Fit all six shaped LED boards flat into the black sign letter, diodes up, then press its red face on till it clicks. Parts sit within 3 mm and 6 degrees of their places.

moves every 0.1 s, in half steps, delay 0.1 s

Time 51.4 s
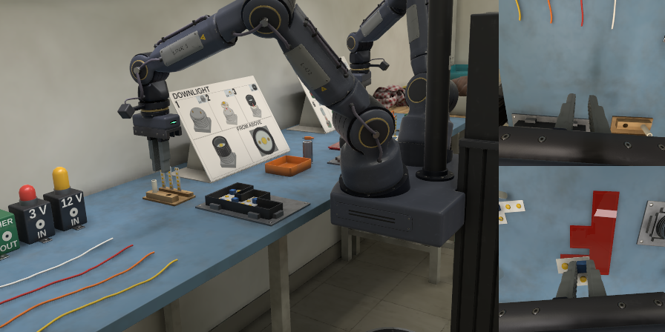C516 R589589719501600500456501410013e625487662 L442585551501600500422500563018e508499519

R448498403498476501500 L497496495
R446498402498476499500
R446498404500476500500
R446500402500474500500
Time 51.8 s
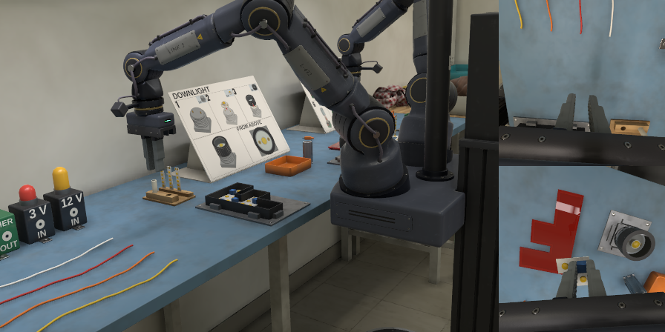C516 R578589698500600500473501404013e627484656 L441584550500600500422500563018e508499519

R448500403499474502500
R446498402498476501500
R446498402498476499500
R446500402500474500500
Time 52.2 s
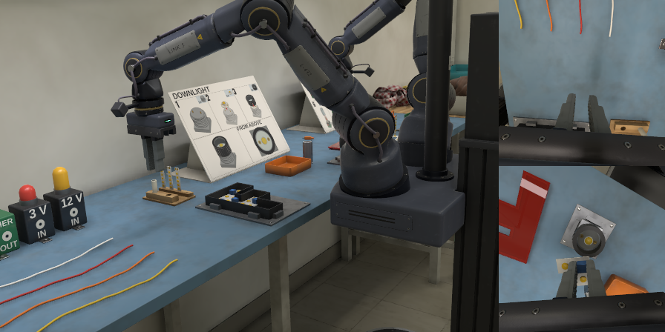C516 R566589677500600500491500400013e624483654 L441584550500600500422500563018e508499519

R448500403499474502500
R446498402498474501500
R446500402498476499500
R448500405500476500500
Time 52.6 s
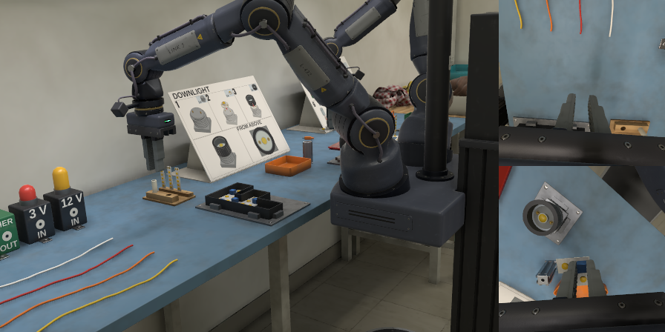C516 R554589655500600501511500401013e616483654 L441584550500600500422500563018e508499519

R447498400499474502500
R446498402498474501500
R446500404498476501500
R446500404499476502500
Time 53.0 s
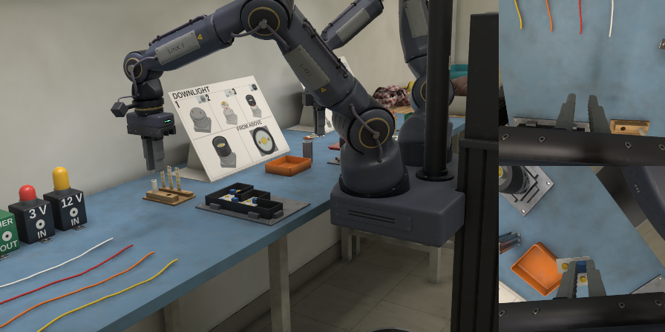C516 R543589634500600500529500404013e602484651 L441584550500600500422500563018e508499519

R448498403500474500500
R448498403498474499500
R448500405498476501500
R447500406499476502500
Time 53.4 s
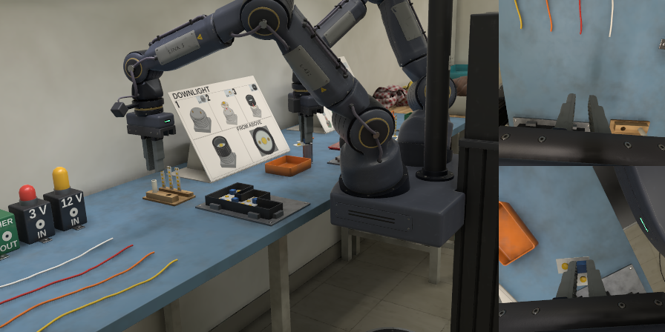C516 R531589613501600500547500411013e586488644 L441584550500600500422500563018e508499519

R448498405499476502500
R448498405499476502500
R446498402499474502500
R446502402500474500500
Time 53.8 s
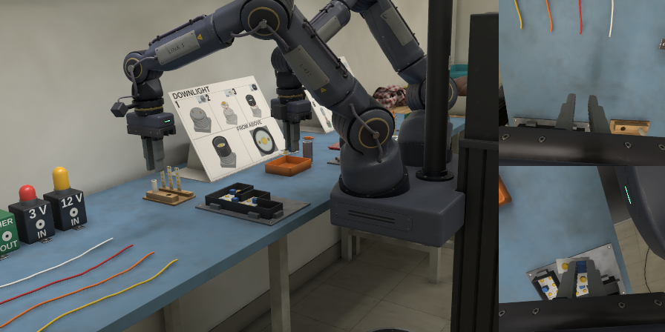C516 R520589592500600500562500421013e572494633 L441584550500600500422500563018e508499519

R448508405500476500500
R454528412499478502500
R461552425499480502500
R474574451499486502500
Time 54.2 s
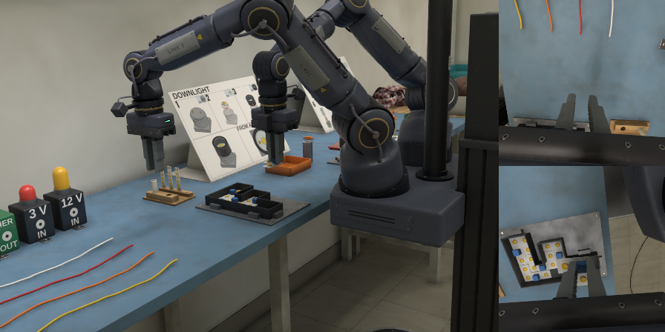C516 R509593572501600501575500433013e560504619 L441584550500600500422500563018e508499519

R488582476
R496570491498498501500
R501550498
R502524501
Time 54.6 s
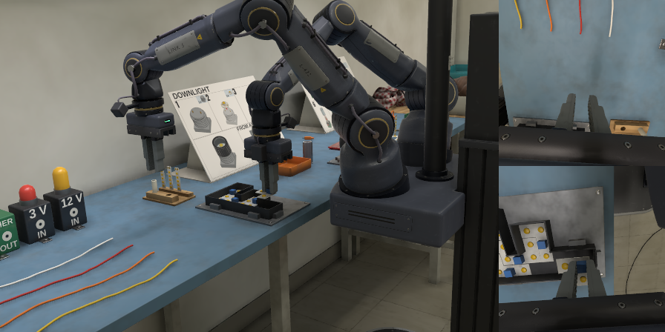C516 R506609566500600500578500437013e554512615 L441584550500600500422500563018e508499519

hold
hold
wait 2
R503498503 L504498501
R505500504
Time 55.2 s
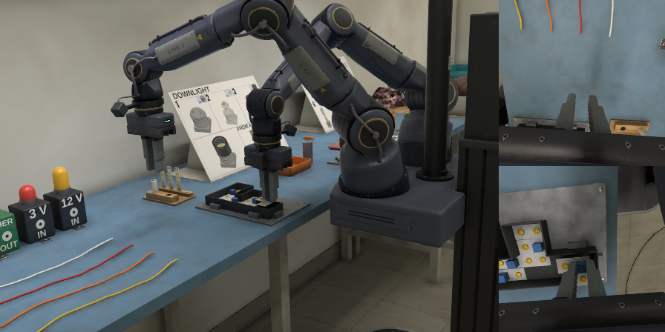C516 R506611567500600500578500437013e553512615 L441584550500600500422500563018e508499519

R505500504
hold
L504498501
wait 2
R502500499
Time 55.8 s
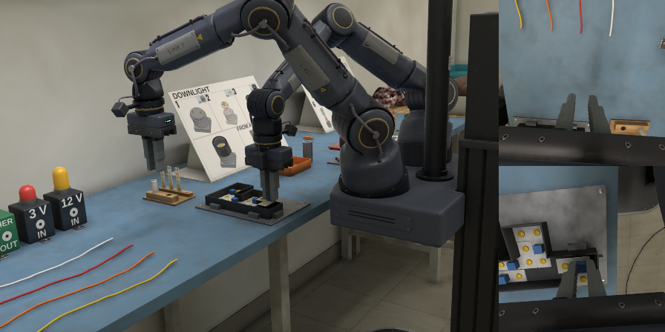C516 R506611567500600500578500437013e554512615 L441584550500600500422500563018e508499519

R502502499
R502506499
R504508499
R504510501
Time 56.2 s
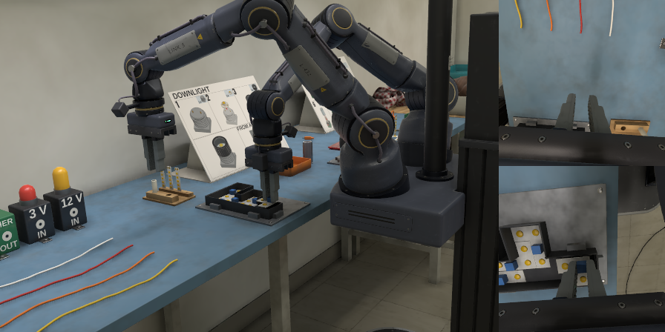C516 R506612567500600500578500437013e553513614 L441584550500600500422500563018e508499519

R502510501
R502510501
R502510501
R502510501
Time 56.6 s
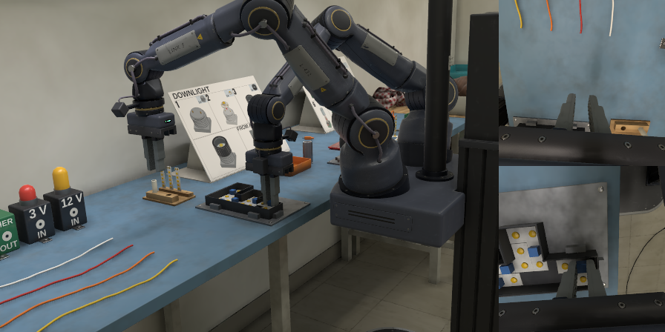C516 R506615567500600500578500437013e552514614 L441584550500600500422500563018e508499519

R502510501
R502510501
R502508501
R504504501
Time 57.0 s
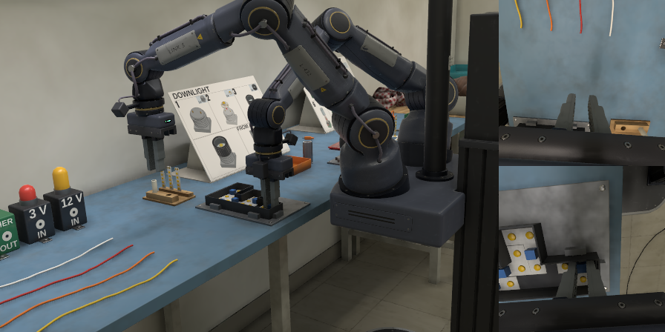C516 R506617567500600500578500437013e552515614 L441584550500600500422500563018e508499519

hold
hold
R502498501500500500510
R502498501500500500505
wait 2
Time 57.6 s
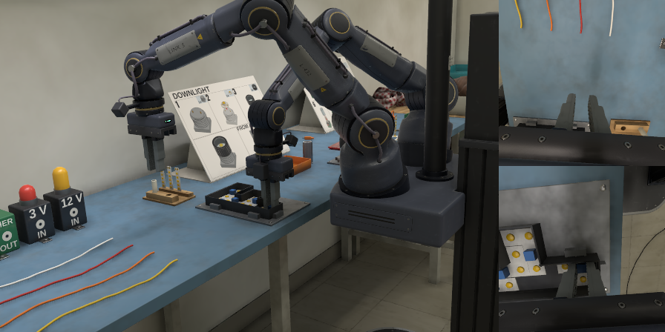C516 R506618567500600500578500437015e552515614 L441584550500600500422500563018e508499519

hold
hold
hold
R504488501
R504478501
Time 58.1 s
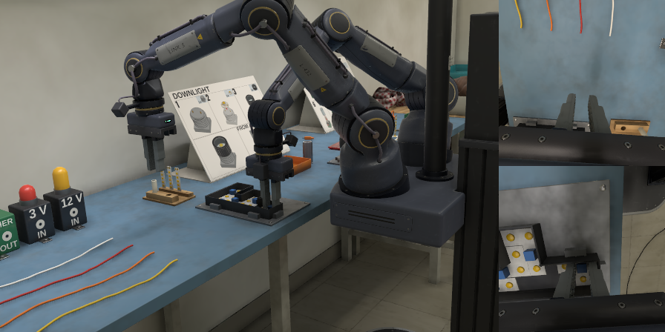C516 R506617567500600500578500437018e552514614 L441584550500600500422500563018e508499519

R499480502
R495490505500500500482
R488496513
R483500518
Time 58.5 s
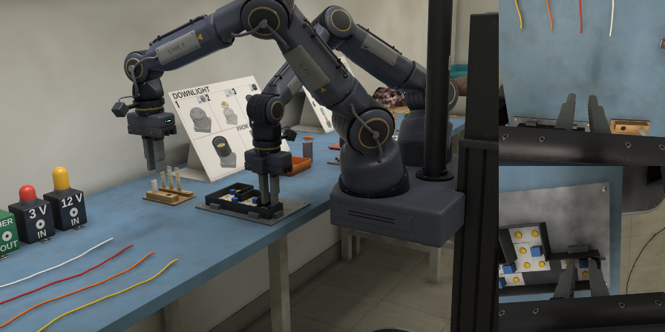C516 R505614568500600500578500437018e552514615 L441584550500600500422500563018e508499519

R486508515
R496514505
R504512499
R507506498
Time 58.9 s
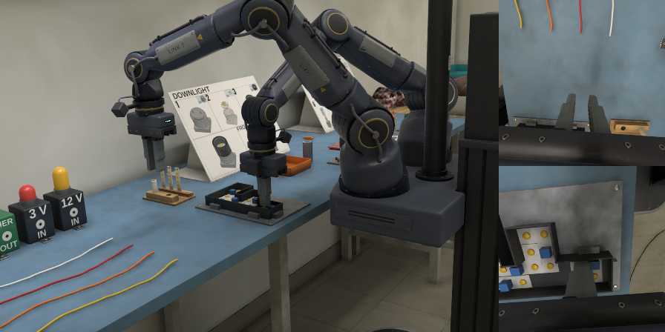C516 R503617570500600500578499437000e551516616 L441584550500600500422500563018e508499519

R510502494
R510498493
R510498493
R510498494
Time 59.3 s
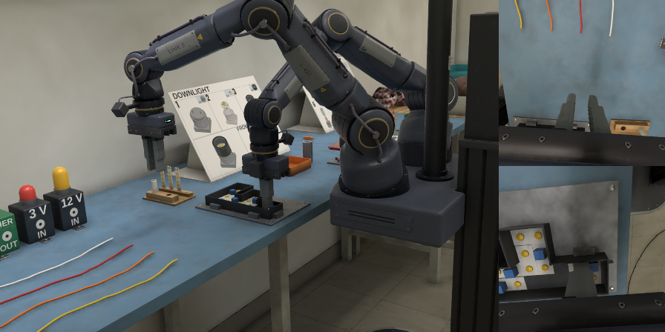C516 R504617568500600500578500437000e551515615 L441584550500600500422500563018e508499519

hold
hold
hold
R502496501 L493498488
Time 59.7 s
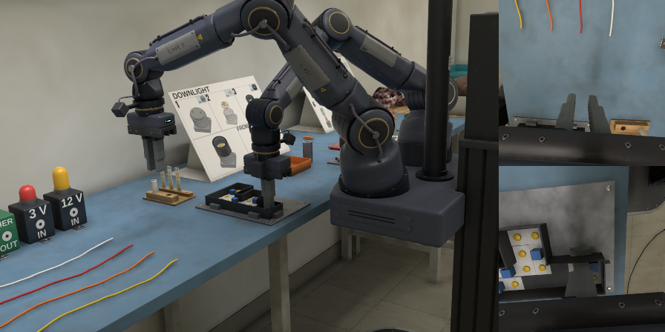C516 R505617568500600500578500437000e552515615 L441584550500600500422500563018e508499519

R499490502 L482498474
R500470500 L475498464
R504444501 L473496461
R507418506 L478498467
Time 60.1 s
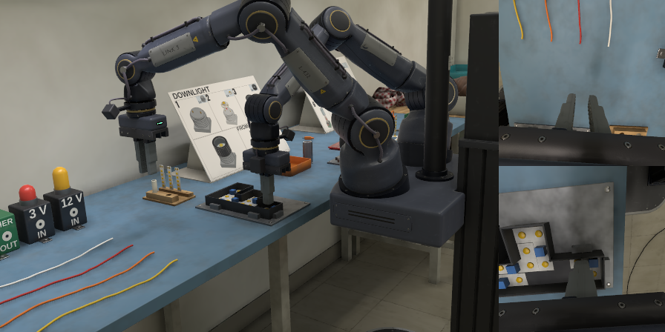C516 R505610568500600500578500437000e553512616 L436584543501600500422500563018e506501518

R514408516502504501524 L487498478
R534430543502512501500 L494498490
R556458567500520500500
R568480585498524499500
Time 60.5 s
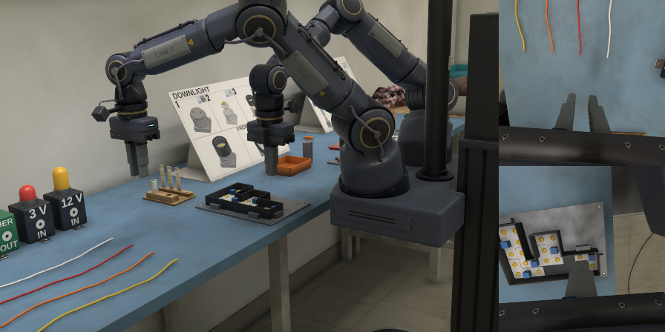C516 R511596577500600500572500431008e563501623 L434584540501600500422500563018e505502517

R569492588500524500500
R568498585501522498500
R570500586501522498500 L502498499
R571500588500524500500
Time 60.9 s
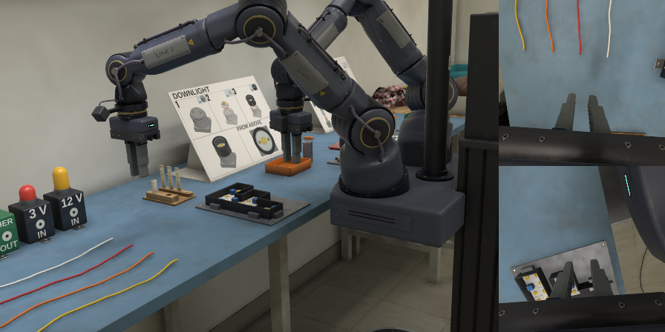C516 R525595596500600500560500420024e576491635 L434584540500600500422500563018e505502517

R569498588500524500500
R569498588500524500500
R569498588501524498500
R570498586501524498500
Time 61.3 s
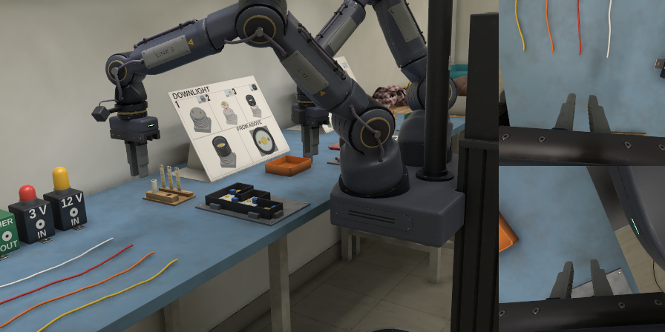C516 R539595615500600499544500410024e591486645 L434584540500600500422500563018e505502517

R569500588502524499500
R569500588502524501500
R568498585500522500500
R569498588500522500500
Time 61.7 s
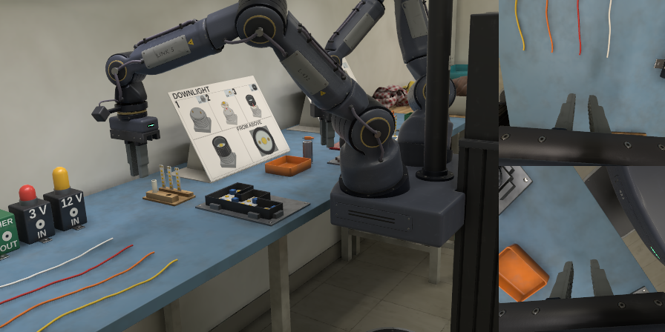C516 R553595634499600500528500404024e609483651 L434584540500600500422500563018e505503517

R570500586501524498500
R570500586501524498500
R567498587502524499500
R567498587502522501500
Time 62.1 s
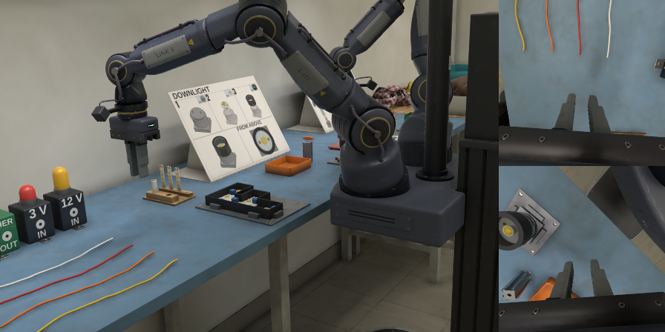C516 R568595652500600500510500401024e624482652 L434584540500600500422500563018e505503517

R569500588500522500500
R568500585501524498500
R567498587502524499500
R567498587502524501500
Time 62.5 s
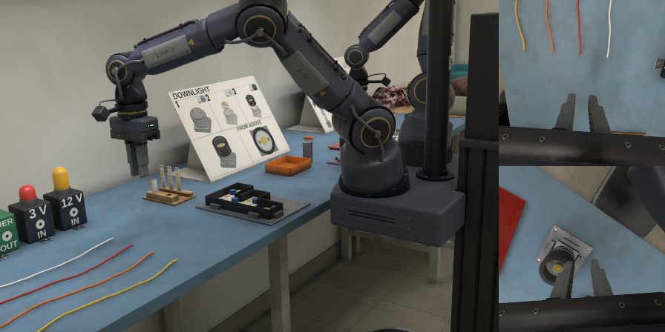C516 R582595671500600500493500400024e634483649 L434584540500600500422500563018e505503517

R567498587500524500500
R567498587501522498500
R569500588502522499500
R567500587502524499500
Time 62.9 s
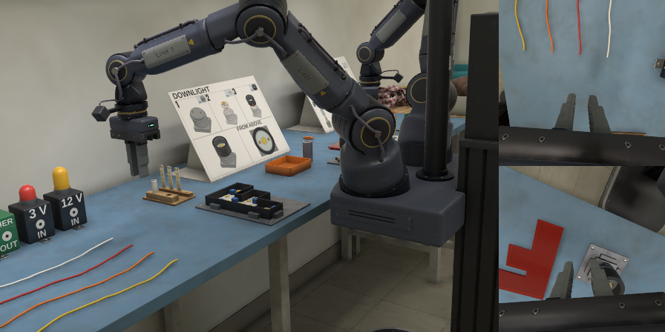C516 R596595690500600500475500403024e636483649 L434584540500600500422500563018e505503517

R567500587501524498500
R567500587500522500500
R567500589502520501500
R565498589502518499500
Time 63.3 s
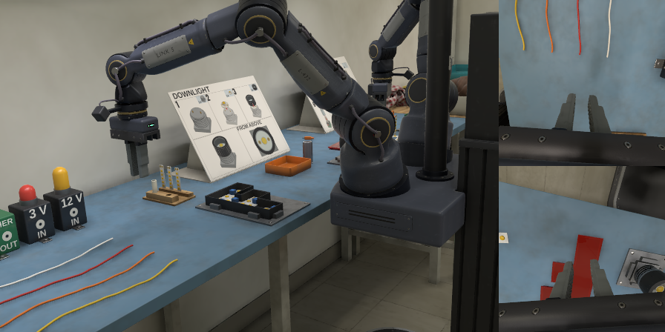C516 R610595709500600500460500408024e632484655 L434584540500600500422500563018e505503517

R564498590501516498500
R564500592500512500500
R560500589502508501500
R561500594
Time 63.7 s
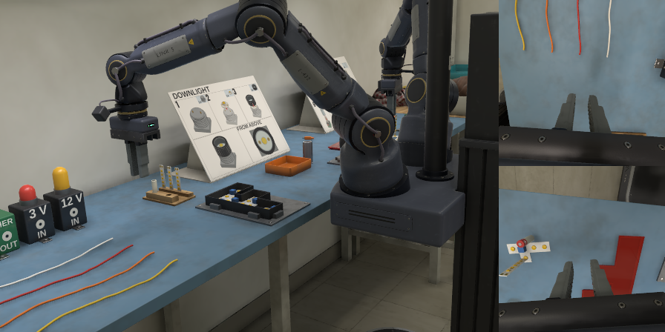C516 R623595729500600500451500413024e628489667 L434584540500600500422500563018e505503517

R557500593
R555510592
R551524585
R537550560500502500500
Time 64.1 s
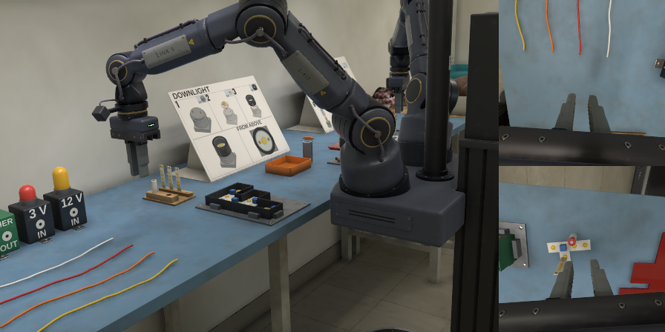C516 R634598748500600500451500413024e626500681 L434584540500600500422500563018e505503517

R523568536
R510564515
R503546505
R501524498
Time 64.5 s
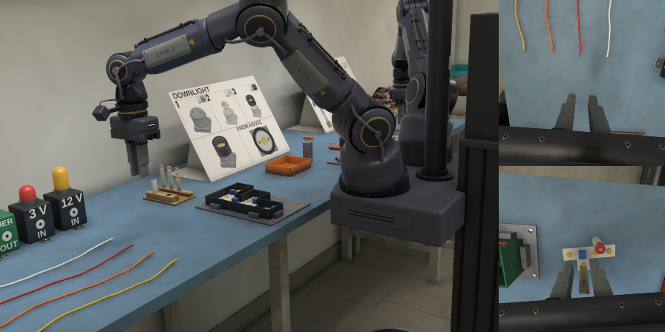C516 R637610754500600499450499413024e627509689 L434584540500600500422500563018e505502517

hold
hold
hold
hold
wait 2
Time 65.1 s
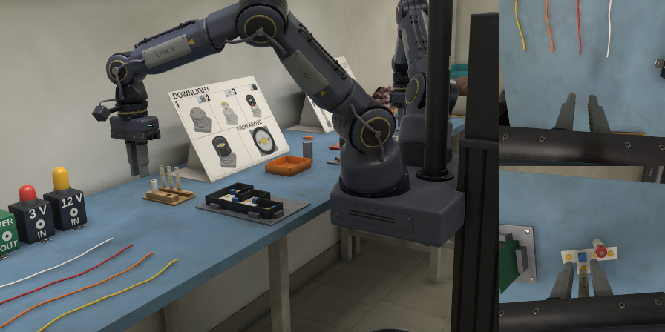C516 R637611753500600500450500413024e626509689 L434584540500600500422500563018e505502517

L501500498
R499498498
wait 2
R502500499 L501498498
R502510499
R501530498
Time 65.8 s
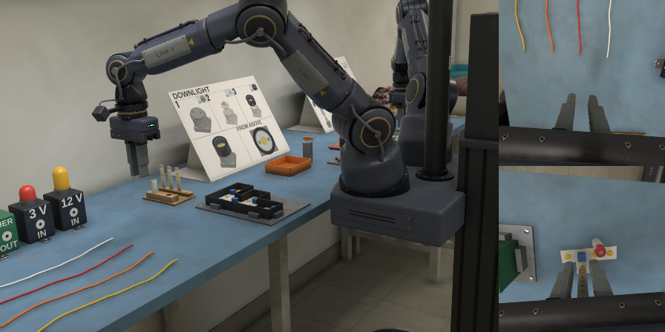C516 R637612753500600500450500413024e626509690 L434584540500600500422500563018e505503517

R501540498
R501538498
R502526499
hold
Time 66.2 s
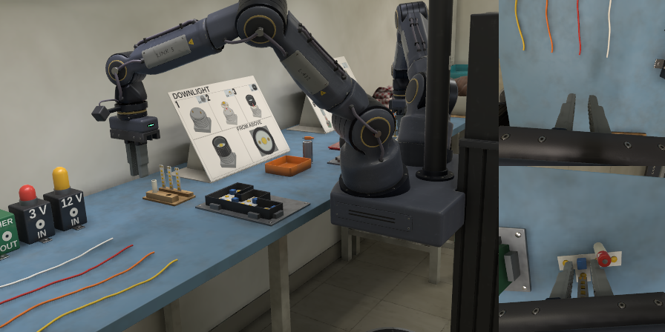C516 R637619753500600500450500413024e626513692 L434584540500600500422500563018e505503517

hold
R501498498500500500483
hold
hold
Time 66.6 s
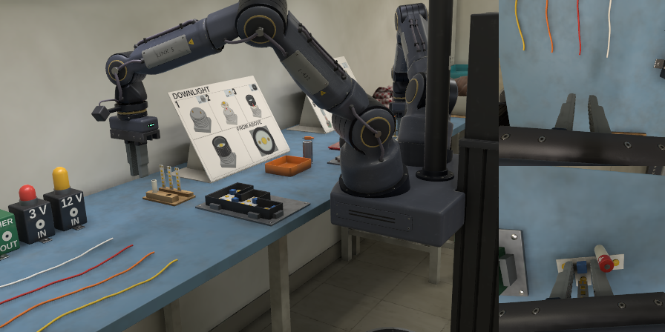C516 R637620753500600500450500413024e626513693 L434584540500600500422500563018e505503517

R500498500
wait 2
R501498498
hold
R501498496
